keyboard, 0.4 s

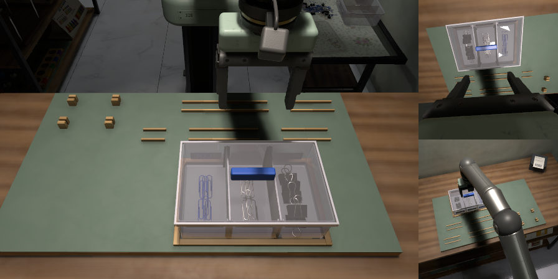R 67 309 333, 0 100 -2, -100 0 1, 86. Camera 519, 0 77 64, 100 0 0

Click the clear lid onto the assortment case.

> r7 w9
